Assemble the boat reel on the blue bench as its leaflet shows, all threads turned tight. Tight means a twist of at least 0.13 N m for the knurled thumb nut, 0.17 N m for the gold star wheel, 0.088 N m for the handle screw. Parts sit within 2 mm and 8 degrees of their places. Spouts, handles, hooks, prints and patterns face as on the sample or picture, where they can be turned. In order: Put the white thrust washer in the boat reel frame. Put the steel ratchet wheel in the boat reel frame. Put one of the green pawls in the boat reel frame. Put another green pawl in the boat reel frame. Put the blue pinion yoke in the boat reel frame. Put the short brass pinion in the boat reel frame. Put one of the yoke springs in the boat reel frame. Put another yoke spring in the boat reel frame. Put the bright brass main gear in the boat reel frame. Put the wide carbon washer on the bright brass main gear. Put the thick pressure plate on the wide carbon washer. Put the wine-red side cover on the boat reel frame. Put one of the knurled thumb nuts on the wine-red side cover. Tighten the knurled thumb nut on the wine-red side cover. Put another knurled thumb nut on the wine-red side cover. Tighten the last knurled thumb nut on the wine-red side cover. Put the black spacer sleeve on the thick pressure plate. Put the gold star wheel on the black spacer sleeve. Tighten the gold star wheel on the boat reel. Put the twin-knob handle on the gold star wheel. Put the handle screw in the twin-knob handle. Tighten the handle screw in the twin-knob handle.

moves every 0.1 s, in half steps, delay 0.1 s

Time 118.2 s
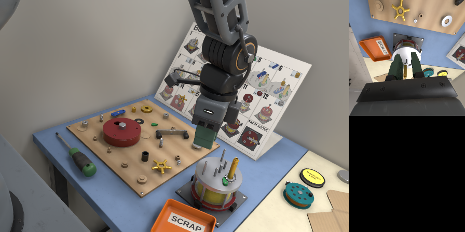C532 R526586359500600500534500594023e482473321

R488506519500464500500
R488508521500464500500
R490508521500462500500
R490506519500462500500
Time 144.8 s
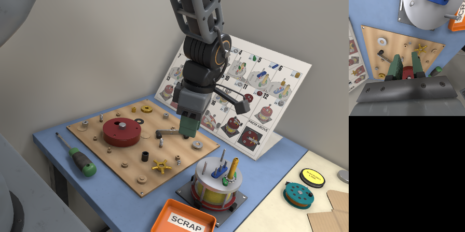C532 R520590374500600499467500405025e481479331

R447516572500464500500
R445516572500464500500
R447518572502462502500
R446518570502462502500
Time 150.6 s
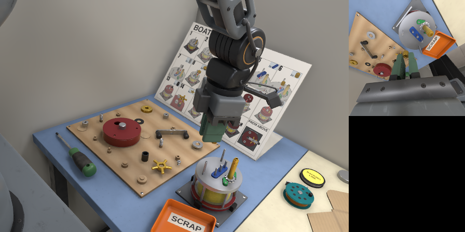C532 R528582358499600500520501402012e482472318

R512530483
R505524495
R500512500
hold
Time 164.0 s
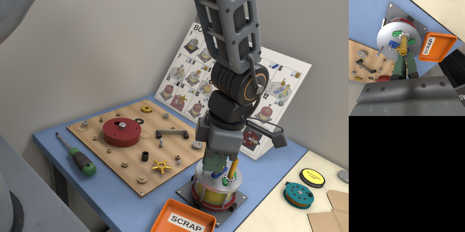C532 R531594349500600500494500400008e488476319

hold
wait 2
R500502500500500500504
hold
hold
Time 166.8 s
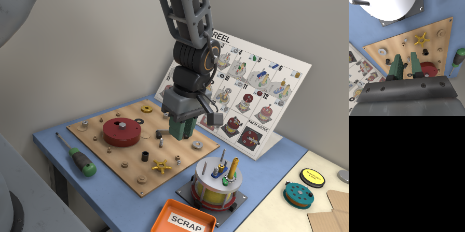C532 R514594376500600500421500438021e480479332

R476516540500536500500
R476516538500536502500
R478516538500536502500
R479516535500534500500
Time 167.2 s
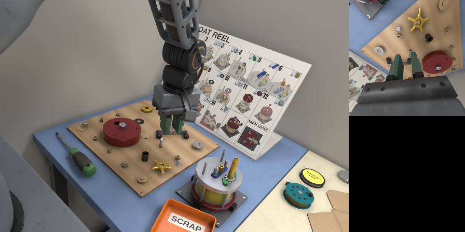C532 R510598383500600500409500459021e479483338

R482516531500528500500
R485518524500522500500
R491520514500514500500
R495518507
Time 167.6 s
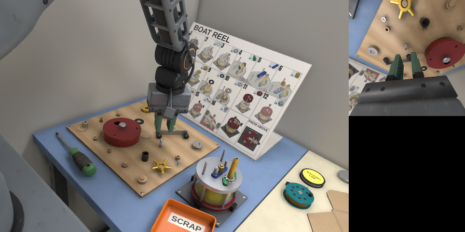C532 R505602390500600499402499481021e478487343

R498510502
hold
hold
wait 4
R502504500
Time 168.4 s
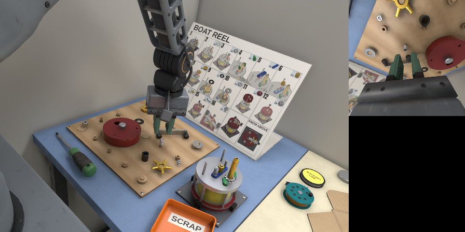C532 R505604391500600500402500482021e478488344

R502510500
R502518500
R500522500
R500522500
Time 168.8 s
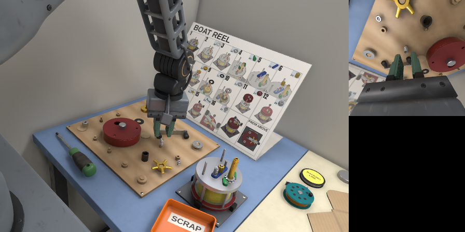C532 R505607391500600500402499482021e479490345

R500518500502502500500
R500512500
R500506498500500500500
R500502500
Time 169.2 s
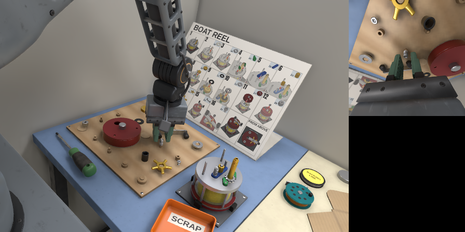C532 R505610391500600500401500483021e479492346

hold
R500500500500500500486
hold
hold
hold
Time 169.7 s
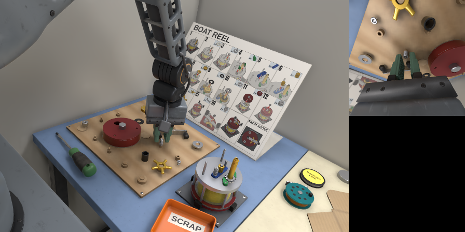C532 R505611391500600500401500483013e480492346

hold
hold
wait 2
R502490500
R502480500
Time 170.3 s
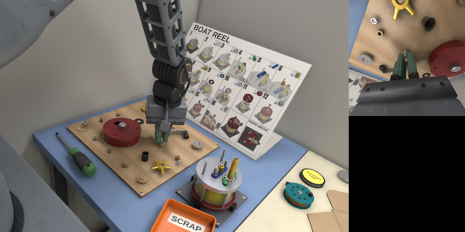C532 R505610391500600500401500483009e480492346

R508466492500508500500
R518458481500516500500
R530462471500526500500
R537470465500532500500
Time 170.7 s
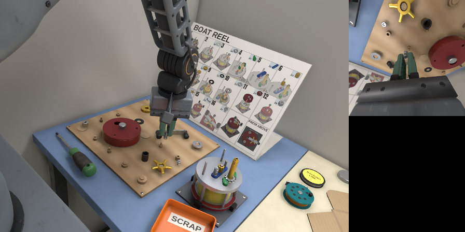C532 R508603388500600501400500491009e479488343

R541474462498536500500
R543474462498536500500
R543474462500536500500
R540474460500536500500
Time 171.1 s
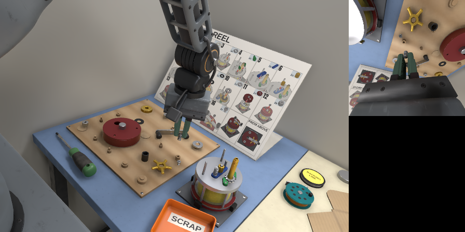C532 R517597380500600500402500518009e482483336

R541474462500534500500
R541474462500534500500
R541474462500536500500
R541474462498536500500
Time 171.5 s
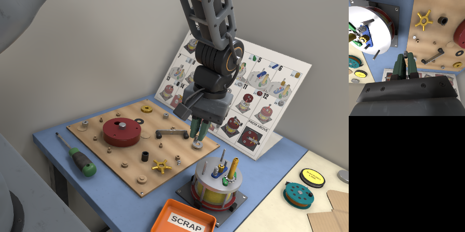C532 R526591371499600501410499544009e485480330

R543474462498536498500
R543474462500536498500
R539474462500534500500
R537478465500532500500
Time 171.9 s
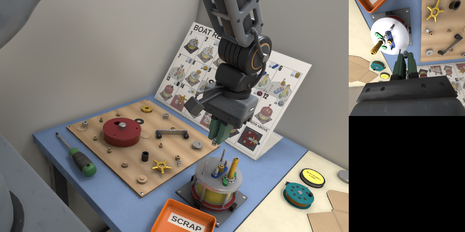C532 R535585363500600500426500567009e487478324

R533494472500526500500
R524510478500520500500
R513518487500512500500
R505518495
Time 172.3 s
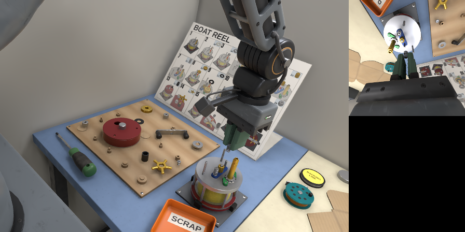C532 R542585357500600500439499580009e489478320

R500512500
hold
R500500500
hold
hold
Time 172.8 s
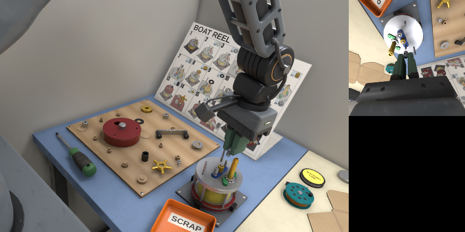C532 R542587357500600500440500580009e491479321

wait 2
R500502500
R500506500
R502508500498502500500
R502508502
R500510502500500500500
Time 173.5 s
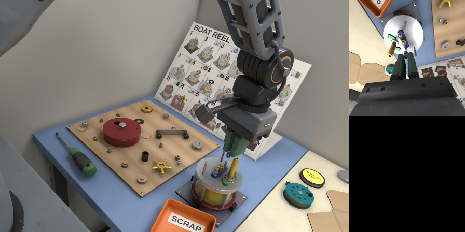C532 R542588357500600500440500580009e491480321

R500510500
R500510500
R500510500
R500510500
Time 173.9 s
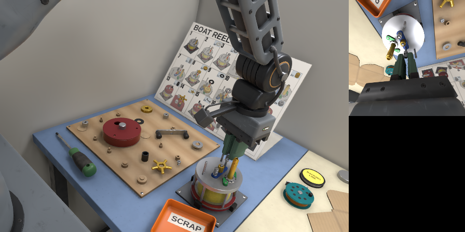C532 R542590357500600500440500580009e492481322

R500510500
R500510500
R500510500
R500512500
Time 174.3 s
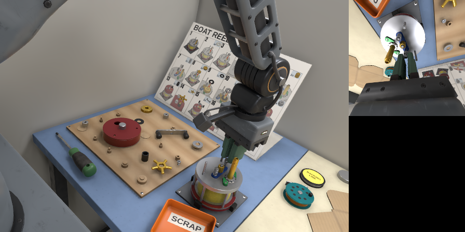C532 R542593357500600500440500580009e493482323

R500512500
R500508500
R500504500
R500504500
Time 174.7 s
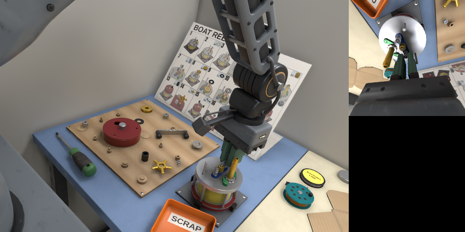C532 R542595357500600500440500580009e494483323

hold
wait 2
R500500500500500500504
hold
hold
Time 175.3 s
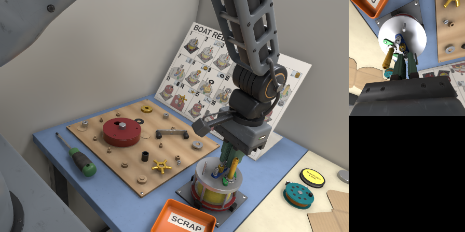C532 R542595357500600500440500580009e494483323

hold
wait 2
R500492500
R500482500
R500468500
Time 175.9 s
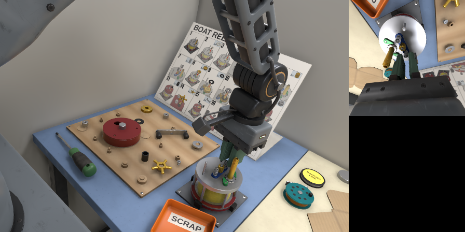C532 R542594357500600500440500580013e494483323

R500456500
R500446500
R497444503
R485462524500502500500
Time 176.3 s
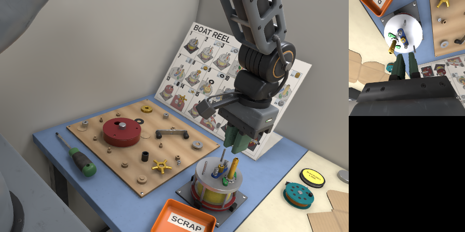C532 R542584357500600500440500580013e490479321

R470486548500502500537
R458510567500504500500
R450524579500506500500
R447532584
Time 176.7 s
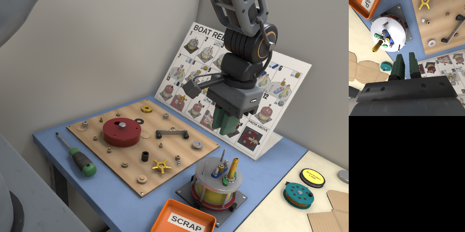C532 R535582368500600500442500582019e486477324

R447532584500504500500
R447530584500506500500
R448528586502506502500
R447530584502504502500
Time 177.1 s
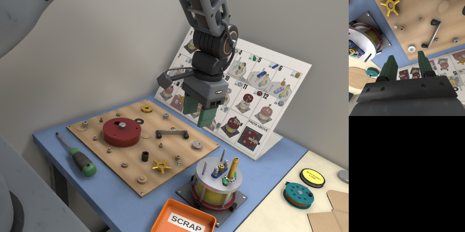C532 R524588385500600499445501584050e483483335

R447530584500504500500
R447530584500504500500
R447530584502506500500
R447530584502506500500
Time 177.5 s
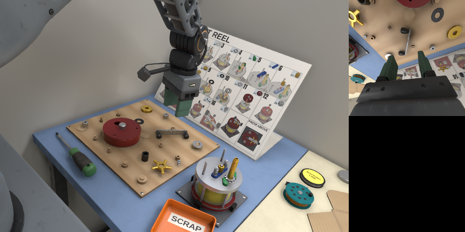C532 R513595403500600499448501585050e479492346

R447528584500504500500
R451528581500504502500
R454528576502504502500
R461528564502504500500
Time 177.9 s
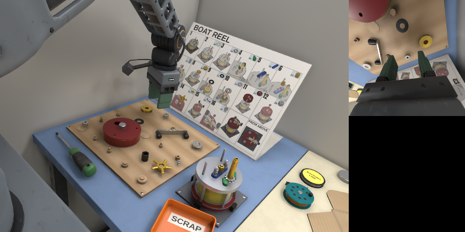C532 R500602424500600499452500588050e474504356

R470528548
R482524529
R492518512
R497508505
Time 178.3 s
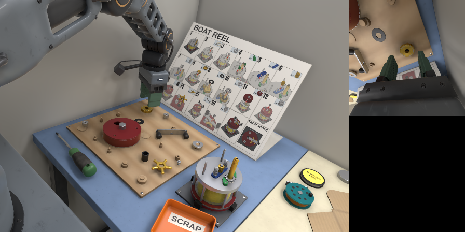C532 R494608433500600500453500588050e471516362

R500502502
hold
R502500498500502500500
hold
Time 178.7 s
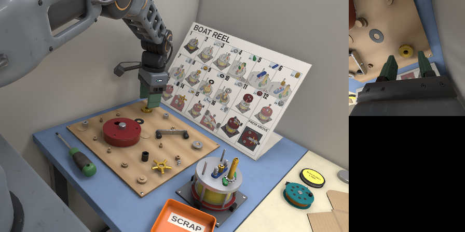C532 R494609433500600500453500588050e470517362

hold
hold
R500504500
R500510500
R500518498
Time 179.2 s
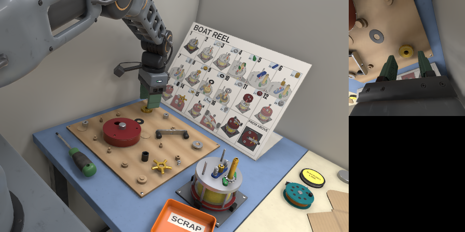C532 R494609433500600500454500589050e471517362

R500522498
R500522500
R500518500
R502512500
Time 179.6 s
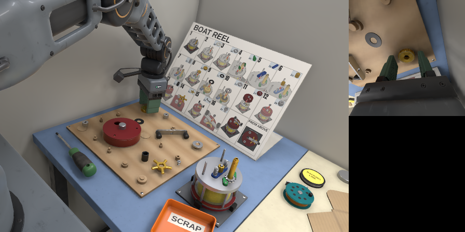C532 R494613433500600500454500589050e471520363

R502506500
hold
hold
R498500500500500500482
hold
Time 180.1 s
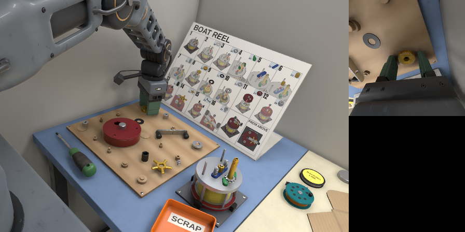C532 R494615433500600500454500589050e471521363

R500500500
hold
hold
hold
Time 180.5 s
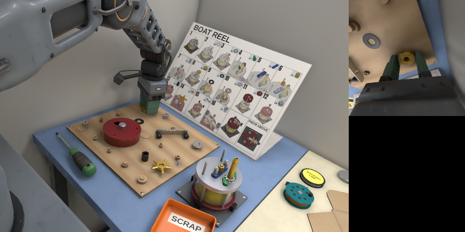C532 R494615433500600500454500589040e471522363

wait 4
R500490500
R502478498
R507464486500504500500
R518454469500510500500
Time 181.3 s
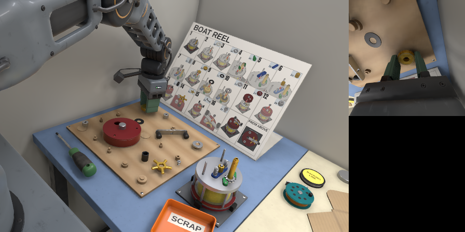C532 R494613432500600500454500589036e471520363

R530454444500518500500
R542462425500526500500
R548468415498530500500
R548468413498530500500
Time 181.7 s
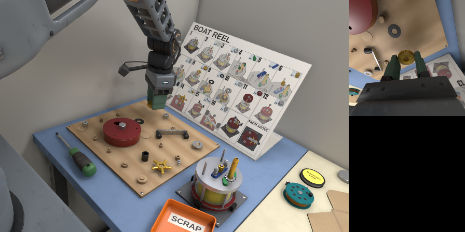C532 R500604421500600501466500594036e474505357

R548468413500530500500
R550468413500530500500
R550468413498530500500
R548468413498530500500
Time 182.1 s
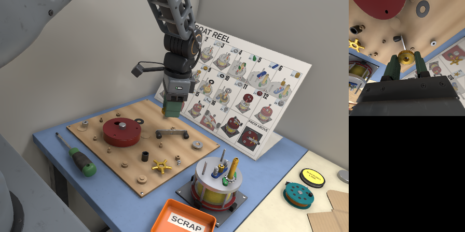C532 R511597402500600501488499599036e479491346

R548468413498530500500
R550468413500530500500
R550468413500530500500
R548468413498530500500
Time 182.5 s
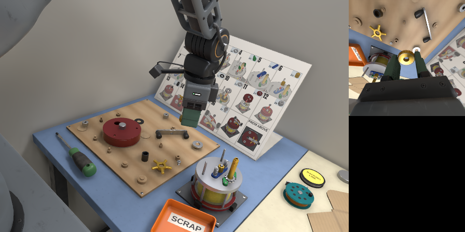C532 R520591385500600500508500600036e482482334

R548468413498530500500
R548468415500528498500
R549468417500528498500
R545470420498528500500
